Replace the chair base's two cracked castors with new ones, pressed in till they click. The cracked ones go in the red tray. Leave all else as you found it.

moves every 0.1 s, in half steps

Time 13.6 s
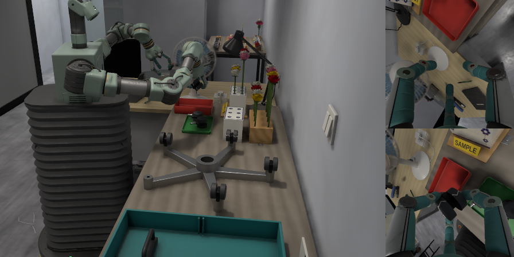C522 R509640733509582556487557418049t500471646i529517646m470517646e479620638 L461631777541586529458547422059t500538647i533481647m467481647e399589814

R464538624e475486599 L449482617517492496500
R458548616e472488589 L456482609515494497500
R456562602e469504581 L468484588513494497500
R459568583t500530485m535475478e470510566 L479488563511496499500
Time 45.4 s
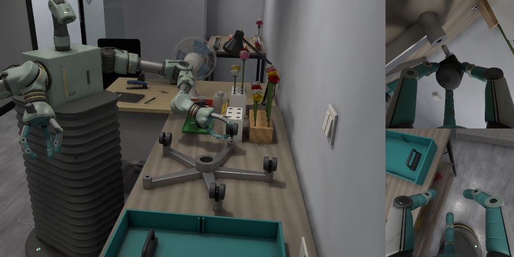C522 R397628508527582450412542521060t500462647i533519647m467519646e313594527 L542658627587531461543493590045t500533646i526486646m476485647e490620718

L496512505
L497516503
L499518504
L499518502
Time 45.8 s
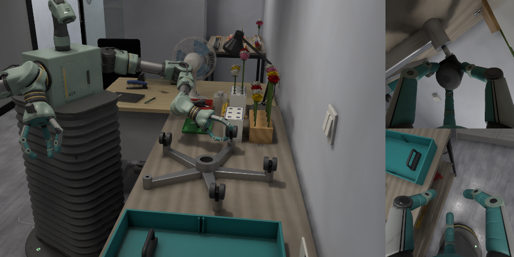C522 R397628508527582450412542521060t500462647i533519647m467519646e313594527 L542661628586531460543495590045t500533646i526486646m476485647e489622718

L499512502
L499504502
Lt499476490i480513492m530522479
hold
hold
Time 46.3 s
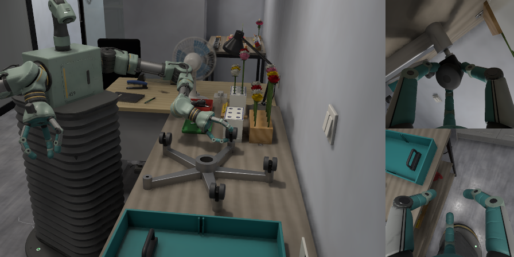C522 R397628508527582450412542521060t500462647i533519647m467519646e313594527 L542662627586531460543495590045t500532646i526485646m476485647e489623718

Lt499475490
hold
L500498503
hold
Lt499476490m530523478
L499496504
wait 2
Lt499476490i481513492m529522479
L499504502t499466483i469519483m540528464
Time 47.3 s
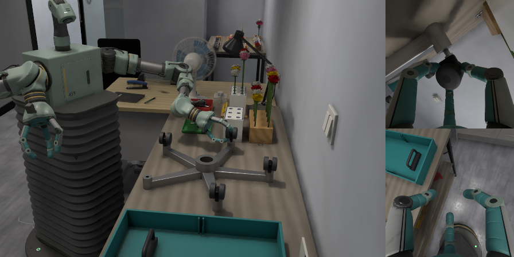C522 R397628508527582450412542521060t500462647i533519647m467519646e313594527 L542662628586531460543495590045t500532646i526485646m475485647e489623719

L499514502t499464481i467521480m542529460
L499524502t499463481i466521479m543529459
L499528502t499464480
L499528502t499464481m541528463
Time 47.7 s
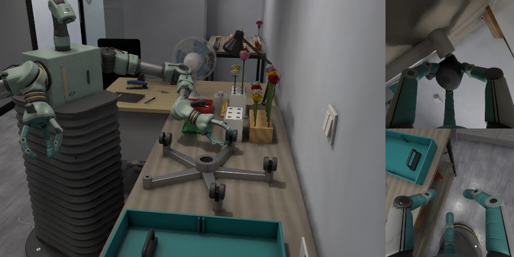C522 R396628508527582450412542521060t500462647i533519647m467519646e313594527 L542665628587530460543495590044t500531645i525485646m475485647e489625718

L497534503t499465482m541528462
L497542503t499466483i468521480
L497550503e497516487
L499554504t500465482i463523472m543525466
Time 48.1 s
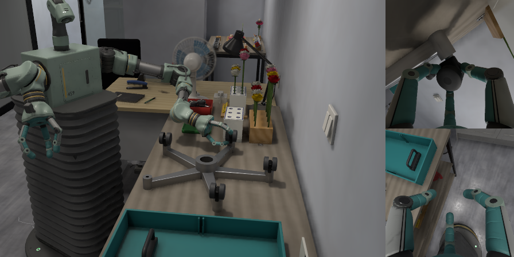C522 R396628508527582450412542521060t500462647i533519647m467519646e313594527 L542666628588528461543494590043t500532645i522485644m472485647e488626717

hold
hold
hold
Li469523475m548525465
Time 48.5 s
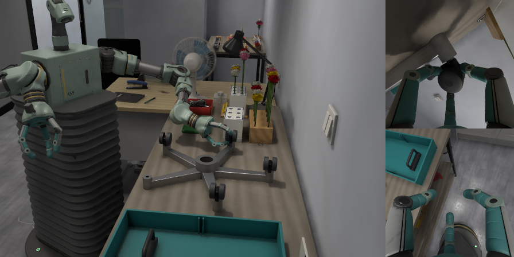C522 R396628508527582450412542521060t500462647i533519647m467519646e313594526 L542667628588527460543493590043t500531645i517485643m469484647e488627717

hold
L500538503
L500522503
L500506503
L500496503
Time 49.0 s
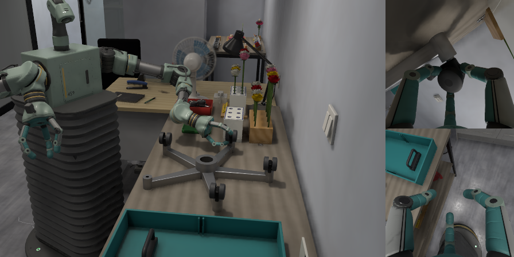C522 R396628508527582450412542521060t500462647i533519647m467519646e313594526 L542667628587528461543493590043t500531645i518485644m470484647e488626717

L500488503
L500486503
Li466523473m546526466
hold
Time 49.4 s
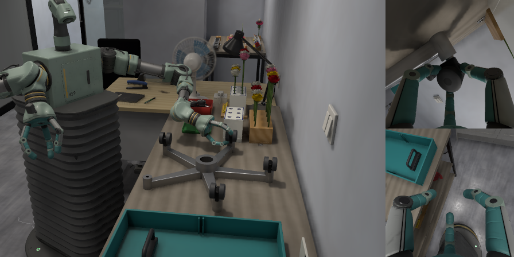C522 R397628508527582450412542521060t500462647i533519647m467519646e313594527 L542666628587530460543495590043t500531645i520485645m471484647e489625718

Li465523471
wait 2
Lt500482493i479513488m526516487
Lt500501500i499500500m500501500
Lt500502500i501500500m498499500
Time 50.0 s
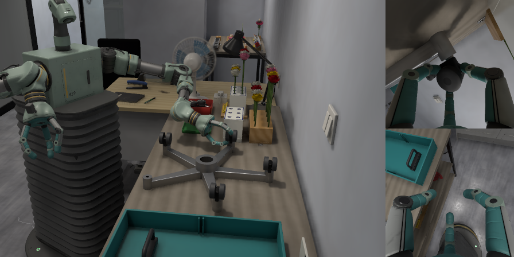C522 R397628508527582450412542521060t500462647i533519647m467519646e313594527 L542666628586531460543495590046t500532645i522483645m472483647e489625718

Lt500503500i501499500m497499500
L499494502t500503500i501499500m496498500
Lt500506501i505497500m494497500
Lt500505501i507497500m496498499
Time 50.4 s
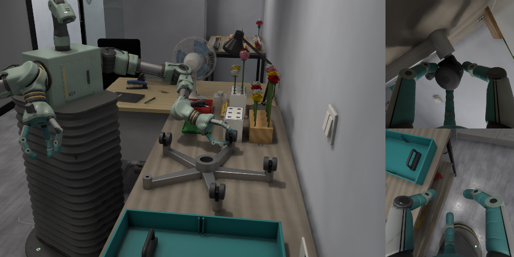C522 R397628508527582450412542521060t500462647i533519647m467519646e313594527 L542665628586531461543495590057t500537646i528481646m467481647e489624718

Lt500502501i508498500
Lt500501500i505500500
Li502500500
L488494505t500503500i502499500m498499500
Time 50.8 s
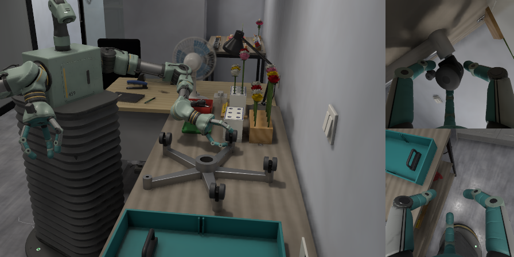C522 R397628508527582450412542521060t500462647i533519647m467519646e313594527 L542665628586531460543495590063t500539646i534480646m466480646e489624718

L469484516
L453470525497500503500m498499500
L442458532496500507500e497482534
L437444541494502516500t500501500e497464547
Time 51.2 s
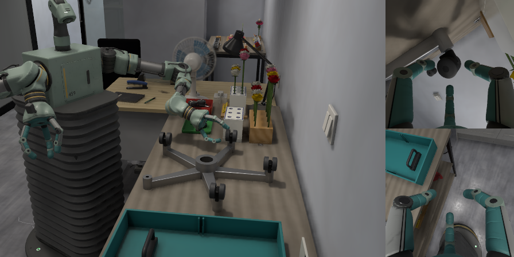C522 R397628508527582450412542521060t500462647i533519647m467519646e313594527 L534661631585533460543497590066t500541646i536479646m464479646e488623722

L431426552491502529500e494446563
L428414565489502538500e489432582
L426410576487502544500
L428414586487502547500
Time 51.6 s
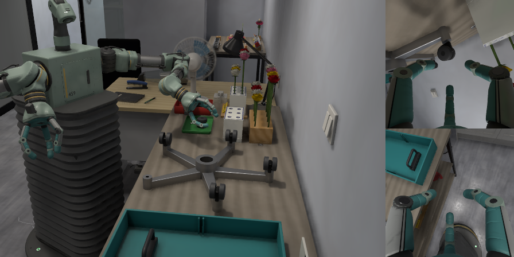C522 R397628508527582450412542521060t500462647i533519647m467519646e313594527 L522648642577547456543513589067t500542646i536479646m464479646e486613735

L431418591489500548500
L439424595490500549500
L446430596490498549500
L453438596492496550500
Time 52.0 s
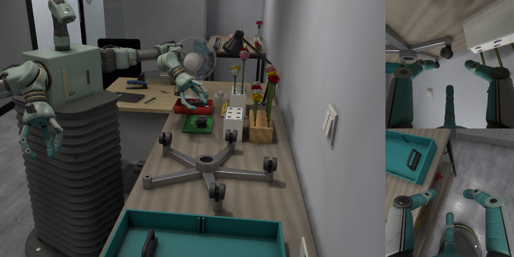C522 R397628508527582450412542521060t500462647i533519647m467519646e313594527 L512636657561564453537529588067t500542646i536479646m464479646e478603753

L462446596493496549500
L471456593494494550500
L481462591496494549500
L491472586497492550500
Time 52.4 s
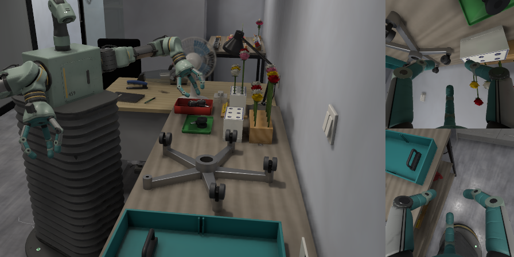C522 R397628508527582450412542521060t500462647i533519647m467519646e313594527 L506630672543577453524541588067t500542646i536479646m464479646e467600766

L499480582499492548500
L507490579500492550500
L515500575501490548500
L522510570503490549500
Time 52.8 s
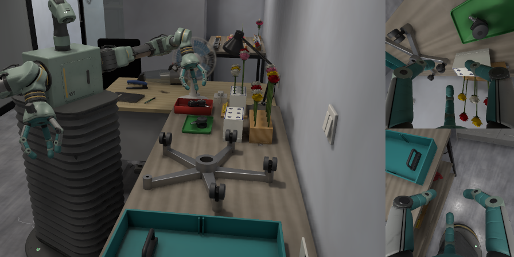C522 R397628508527582450412542521060t500462647i533519647m467519646e313594527 L507629686523586454506545589067t500542646i536479646m464479646e462600771

L530520564504488548500
L536532559507488548500
L543542552510488547500
L546554544511488546500
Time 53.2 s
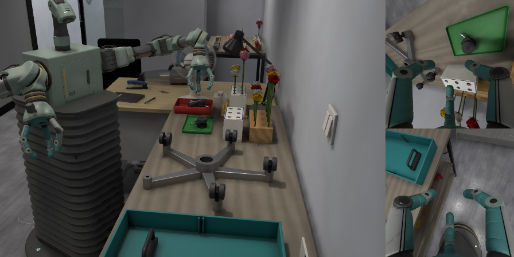C522 R397628508527582450412542521060t500462647i533519647m467519646e313594527 L513635696500591458488542590067t500542646i536479646m464479646e464600769

L547564534512488544500
L543576526514488543500e549498442
L537584515515488541500
L525580508514490536500
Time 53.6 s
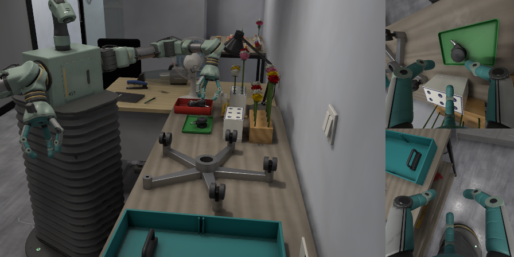C522 R397628508527582450412542521060t500462647i533519647m467519646e313594527 L520648700479591464472530591067t500542646i536479646m464479646e472600761

L511570499512492529500
L503548497509494518500
L498524496505496509500
L497508500
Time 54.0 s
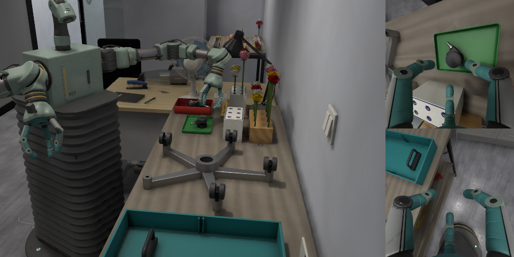C522 R397628508527582450412542521060t500462647i533519647m467519646e313594527 L521656699470590467467522592067t500542646i536479646m464479646e477602754

hold
hold
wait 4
L497496497
hold
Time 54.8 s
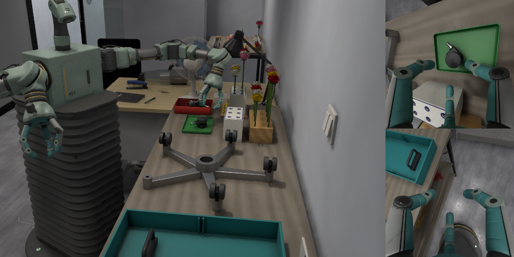C522 R397628508527582450412542521060t500462647i533519647m467519646e313594527 L521656700470590468466522592067t500542646i536479646m464479646e477602754

hold
hold
hold
L492512501500492500500
L484530497500486500500
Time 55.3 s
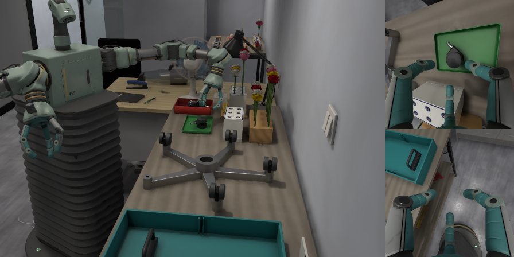C522 R397628508527582450412542521060t500462647i533519647m467519646e313594527 L520656699471590467466522591067t500542646i536479646m464479646e477602754

L477556494500480500500
L475572489500480500500t500496500i497502500m503502500
L479574488500486500500t500495499i493504499m507504499
L485566487498492499500t500498500i498501500m503501500
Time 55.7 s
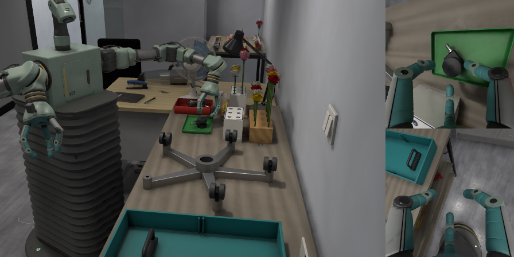C522 R397628508527582450412542521060t500462647i533519647m467519646e313594527 L517667697474590465456522587061t500539646i533481646m466481646e474606758

L488552490t500493499i492505499m509505498
L489538491t500500501i501499501m499499501
L492522494i502499501
Lm496498501
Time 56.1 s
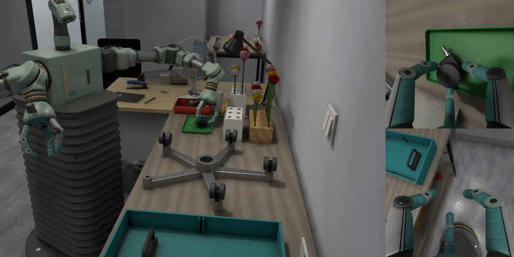C522 R397628508527582450412542521060t500462647i533519647m467519646e313594527 L516675696475590464455522586056t500537646i531482646m469482646e474608758

hold
Lt500496500i496502500m504502500
Lt500495500
Lt500495500i496503500m504503500
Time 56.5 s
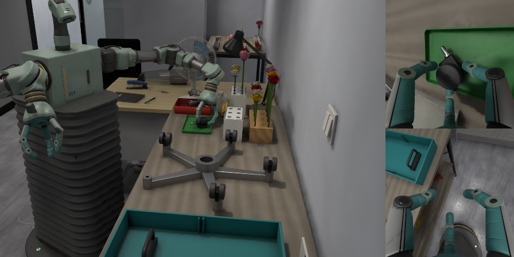C522 R397628508527582450412542521060t500462647i533519647m467519646e313594527 L516676695475590464455522587053t500535647i530483647m470483647e474608758

Lt500495500i496503500m504503500
Lt500499500i496503500m504503500
Li500500499m505503500
L499498502i501500500m505503500
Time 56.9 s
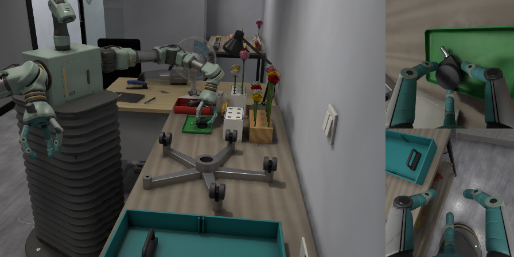C522 R397628508527582450412542521060t500462647i533519647m467519646e313594527 L516675695475590464455522586049t500534647i529484647m474485647e474608758

Lm505503500
Lt500498499i499500500m502501499
Lt500489497i486507496m512508495
Lt500480493i475513489m522514488
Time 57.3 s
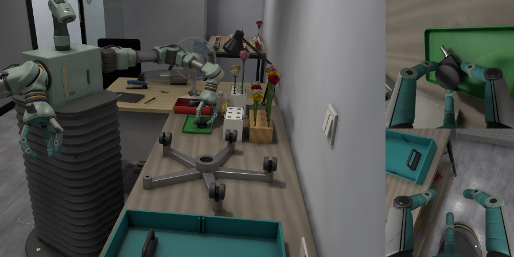C522 R397628508527582450412542521060t500462647i533519647m467519646e313594527 L516676696475590464455523586046t500532647i528484647m475484647e474608758

Lt500474490i469517484m530519482
L497494500i471516485m531519481
L497480500t500476490i473516486
L497462500m531519481
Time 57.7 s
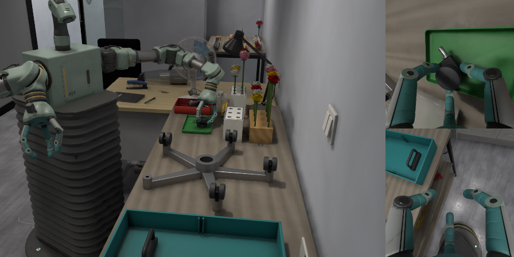C522 R397628508527582450412542521060t500462647i533519647m467519646e313594527 L515674696475590464455522587044t500531646i525484645m474485647e474608758

L500450500
L500448500
L497462500
L497478500
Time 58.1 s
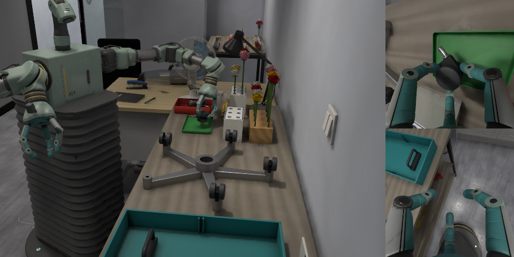C522 R397628508527582450412542521060t500462647i533519647m467519646e313594527 L516667696475590464455522586044t500531646i525484645m474485647e474606759

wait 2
Li475516487
hold
L497494497497502497500
L495486496494506492500
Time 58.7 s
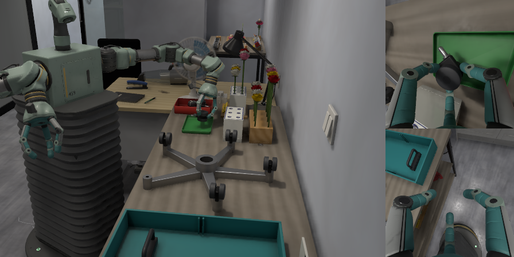C522 R397628508527582450412542521060t500462647i533519647m467519646e313594527 L516667695475590464455523587044t500531646i525484645m474485647e474606759

L490472484487512484500
L482456469481516476500
L473442448476520469500
L465434429476522467500
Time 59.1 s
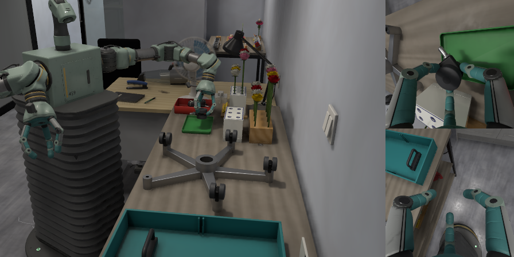C522 R397628508527582450412542521060t500462647i533519647m467519646e313594527 L514661691482589457466535587044t500531646i525484645m474485647e471605762

L460428414476524464500
L456428403476524464500
L451430396476524464500
Re506500500 L448432391478524464500e515486482
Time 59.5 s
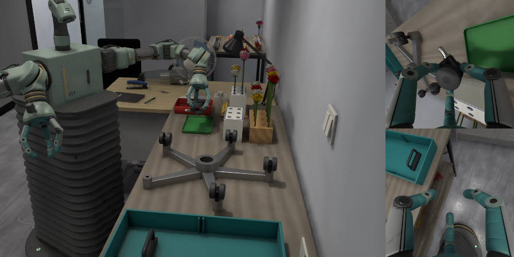C522 R397628508527582450412542521060t500462647i533519647m467519646e313594527 L508650675494585447487552585044t500531646i525484645m474485647e470604763

L446434387478522464500
L446438384480522462500
L446444381480522462500i476517487m532518480
L444448380482522462500
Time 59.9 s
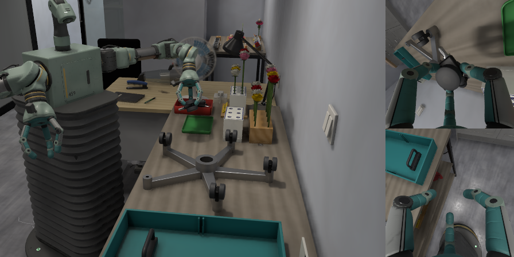C522 R397628508527582450412542521060t500462647i533519647m467519646e313594527 L500640655505578438510561578044t500531646i525485645m474485647e474602758

L444454377482520462500
L442458376484520460500t499477490m533519479
L442464376485520462500
L441470375487520460500
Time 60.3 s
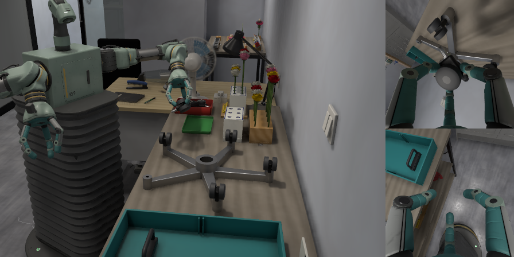C522 R397628508527582450412542521060t500462647i533519647m467519646e313594527 L491633634514571431533562571044t500531646i525485645m474485647e483600744

L442476373488520458500
L442480373488520458500t499477490i475515488
L442486373488518458500
L442494373489518457500e524510350
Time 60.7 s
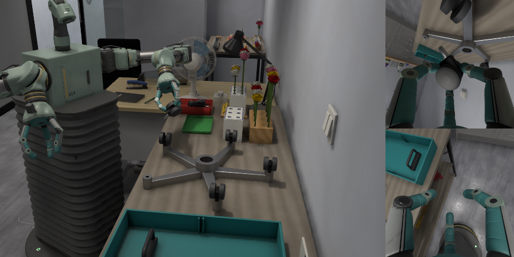C522 R397628508527582450412542521060t500462647i533519647m467519646e313594527 L483629612522562425555556562044t500531646i525485645m474485647e490601723

L442502373490516455500
L442508373492516454500
L442516376493516455500
L444524377495516454500
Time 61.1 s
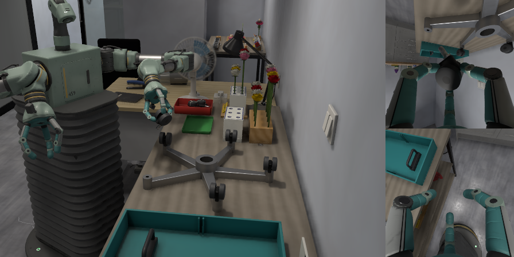C522 R397628508527582450412542521060t500462647i533519647m467519646e313594527 L474631590529552420574541553044t500531646i525485645m474485647e492604697

L447532383496514452500
L448544388496514452500
L451554394499512452500
L454564402499512452500e452552389
